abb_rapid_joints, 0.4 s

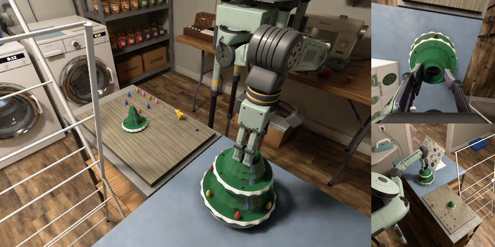R joints -74 106 75 75 -102 -108 81, 695 326 208, 0 0 -100, -100 -8 0, 49. Torso joints 605. Base. Camera 1077 446 591, -59 -49 -63, -64 77 1
MoveAbsJ [-74.0,106.4,75.2,74.9,-102.4,-108.1,80.6], vmax, fine, tool0;
g_MoveTo 48.8;
Set_torso [605.4];
Set_base [0.0,0.0,0.0];

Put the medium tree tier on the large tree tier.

MoveAbsJ [-74.5,104.8,75.5,76.7,-101.4,-107.1,79.8], vmax, fine, tool0;
g_MoveTo 28.2;
Set_base [0.0,-0.1,0.0];
